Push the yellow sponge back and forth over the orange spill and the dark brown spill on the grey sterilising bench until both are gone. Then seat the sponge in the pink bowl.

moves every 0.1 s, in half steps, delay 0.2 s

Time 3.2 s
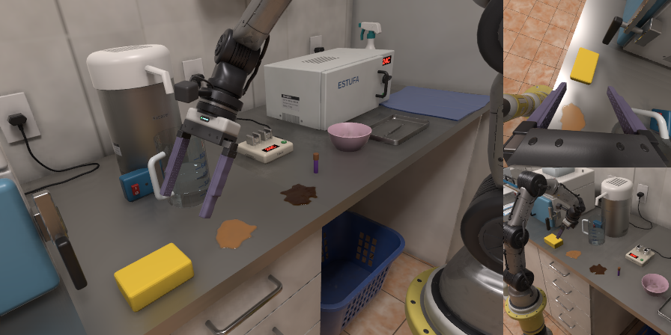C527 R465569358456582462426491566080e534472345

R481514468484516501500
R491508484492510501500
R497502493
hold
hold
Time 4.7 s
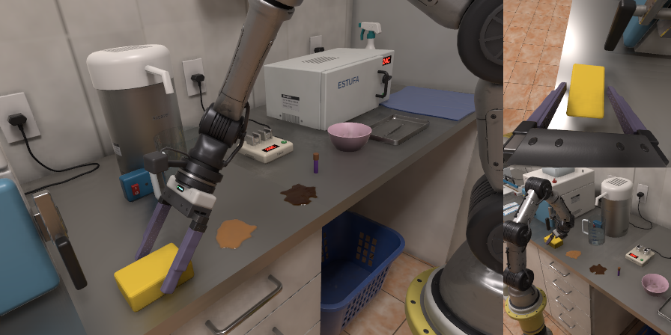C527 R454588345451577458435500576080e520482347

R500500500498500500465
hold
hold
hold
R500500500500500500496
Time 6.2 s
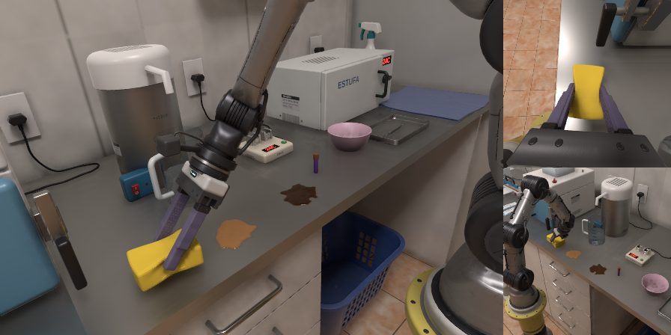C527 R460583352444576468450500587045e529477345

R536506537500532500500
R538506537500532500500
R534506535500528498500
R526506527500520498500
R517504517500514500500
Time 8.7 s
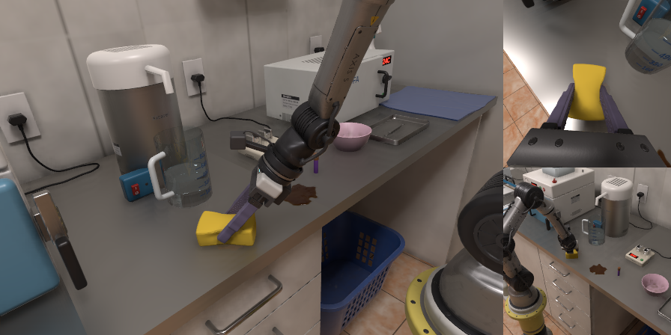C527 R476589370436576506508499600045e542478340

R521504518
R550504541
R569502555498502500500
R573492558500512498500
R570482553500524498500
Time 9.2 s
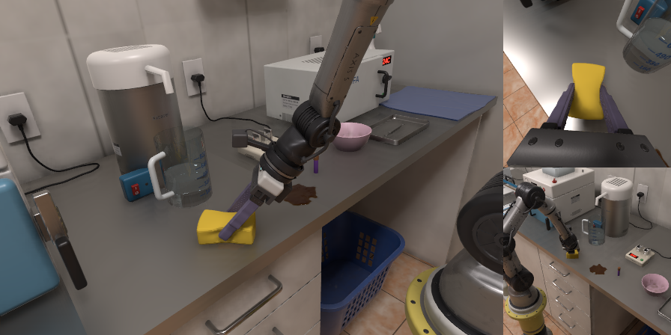C527 R485589379435576506510500600045e545478345

R562478550500532498500
R559484545500536500500e525484484
R555498542500536500500
R555514542500534498500
R559522545500530498500
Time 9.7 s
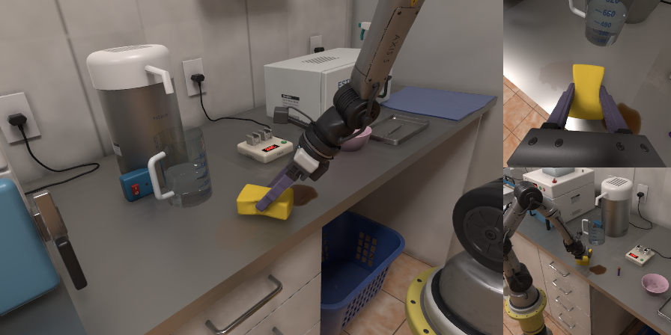C527 R501585390439576523536500593045e553474342

R563522548500526500500
R567514555500516500500
R573508558500506498500
R560504549
R539504533
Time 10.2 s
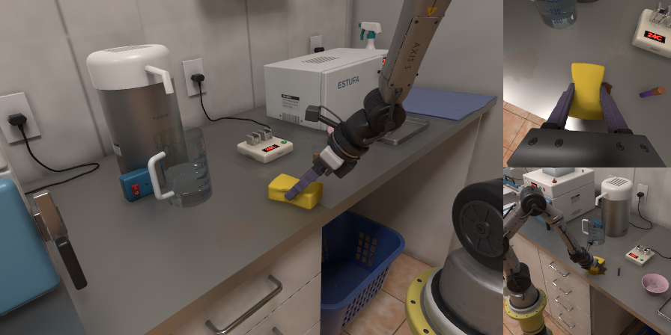C527 R520589406445576534553501585045e558477349

R508504510
R478504486
R447504464
R430504451
R439504457
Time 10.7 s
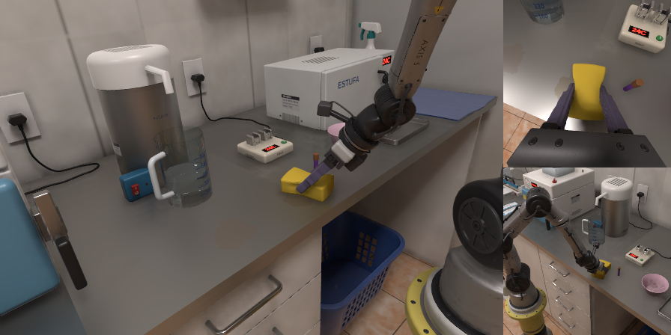C527 R518589405445576535554500584045e557477349

R459504468
R487504492
R516504513
R544504536
R560504549
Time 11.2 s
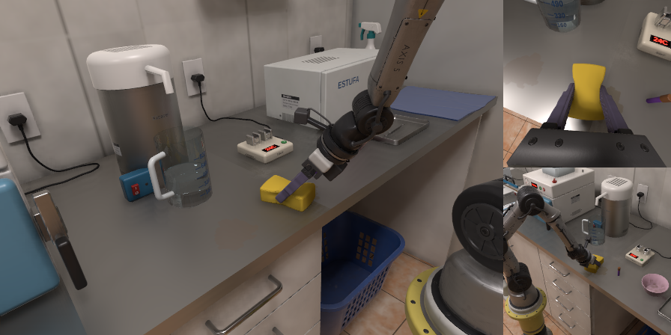C527 R512589402445576535553500585045e555477345

R553504544
R537504531
R519504518
R507504505
hold
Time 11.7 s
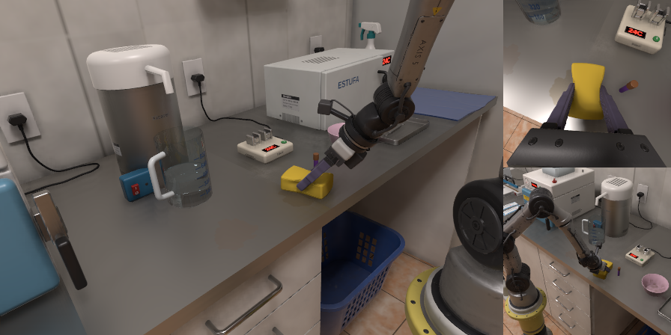C527 R522589411445576534553500585045e559478354

hold
R500484500
R500460500500502498500
R500430502500504500500
R505410507498506498500
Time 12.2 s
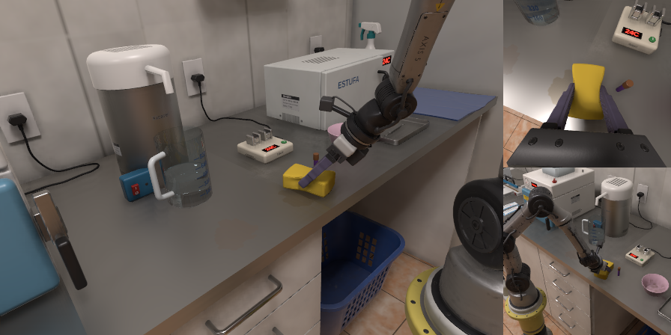C527 R523583411446576535554500584045e560475351

R523414529495512495500
R541432552492516490500
R556462571488520488500
R567486581486522485500
R570498584485522483500
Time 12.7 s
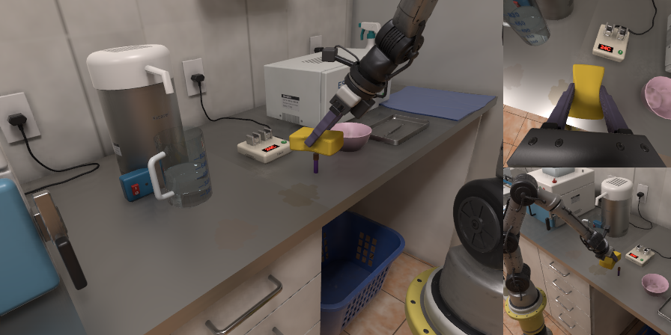C527 R531566421455582536564501577045e561465345

R570502584481522482500
R568504583479520480500
R569506581477518480500
R568506577475518479500
R563508570475518479500
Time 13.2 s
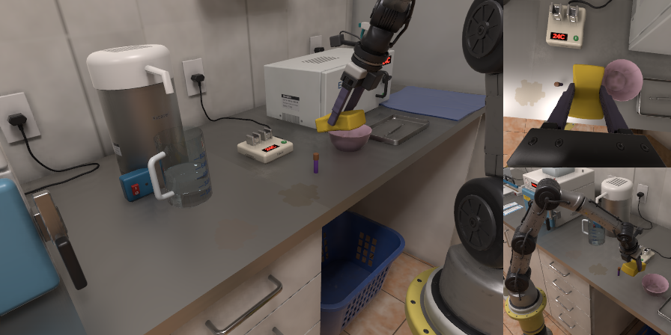C527 R550566444477594526577501564045e563472364

R547506555481514482500
R532504536488508488500
R515500519
R505500505498502498500
hold
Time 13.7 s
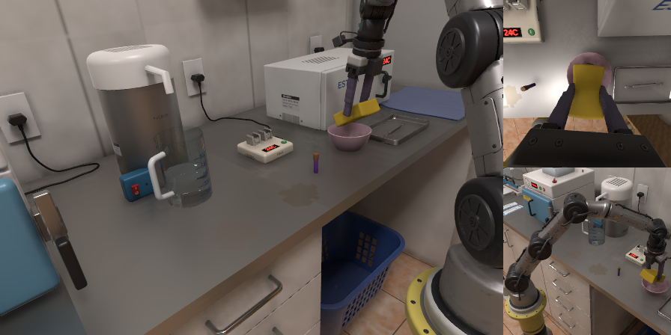C527 R561567457491599513583500555045e564482380

hold
R495516503
R495536507
R494554509
R492562509
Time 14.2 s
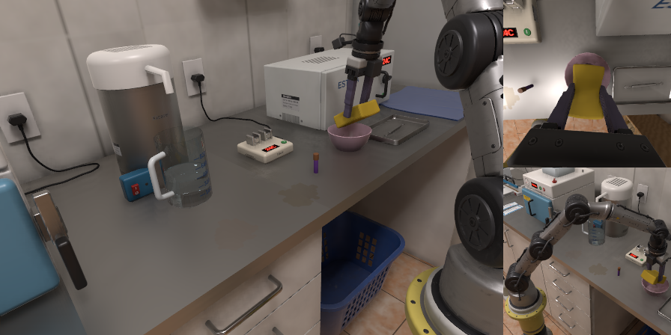C527 R561572458492599512584500554045e564484382

R495552507
R497532506
R500516502
hold
hold
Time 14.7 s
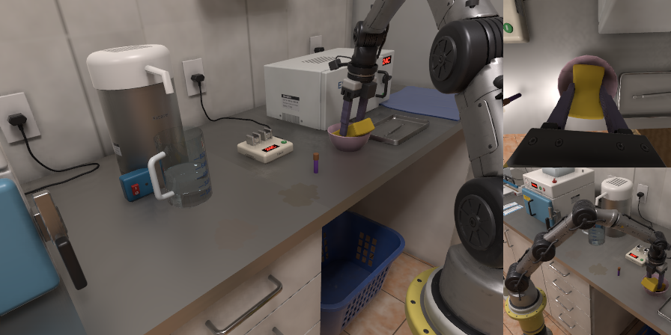C527 R560582460492599513584500555045e563488386

R500500500
R500500500500500500526
hold
hold
hold
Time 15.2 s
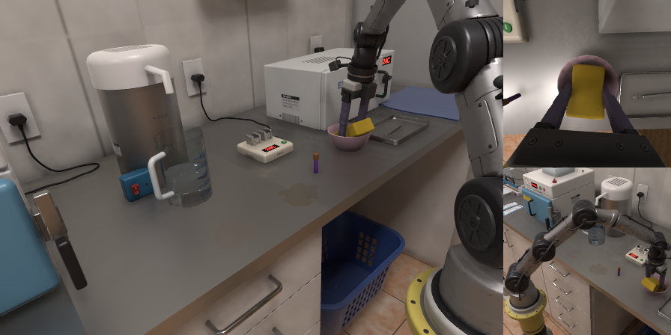C527 R560582460492599512584500555070e563488386

R500498500
R500484498
R503464496502500502500
R506440491506500503500
R509424485509500506505
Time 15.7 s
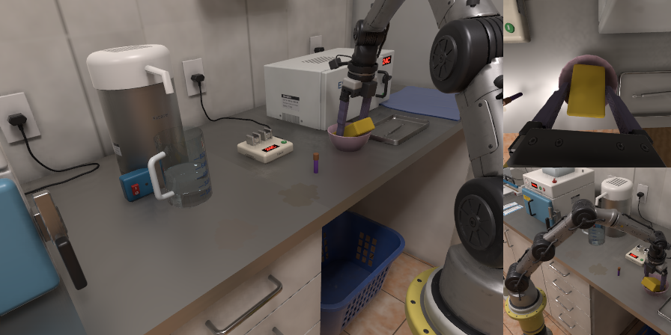C527 R560577459491599513584500555071e564487385

R511422484518500511500
R514430480525500517503
R514434480529500519500
R514436480527500519500
R511450486522500514500
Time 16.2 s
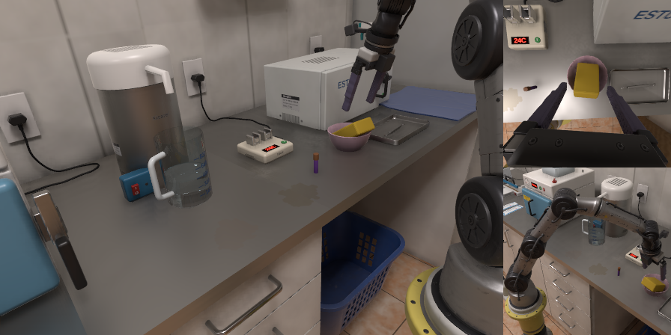C527 R563559454480593531584500555079e568474367

R508468491515500509500
R503484494
hold
hold
hold
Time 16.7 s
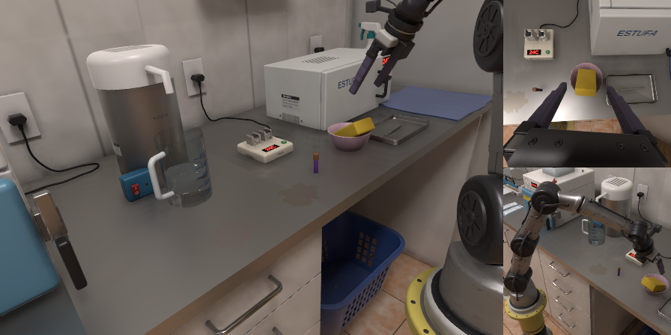C527 R565551452473587542584500555079e569469359

hold
hold
hold
hold
hold
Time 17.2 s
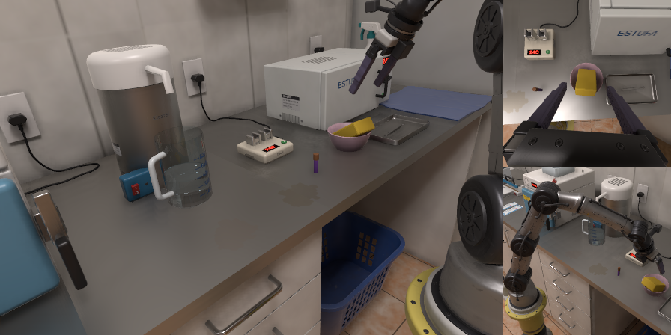C527 R565551452473587542584500555079e569469359

hold
hold
hold
hold
hold
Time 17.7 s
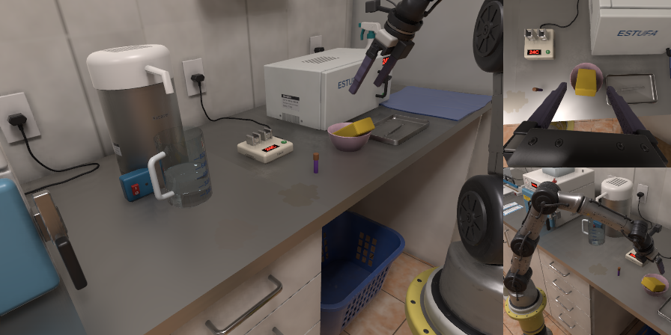C527 R565551452473587542584500555079e569469359

hold
hold
hold
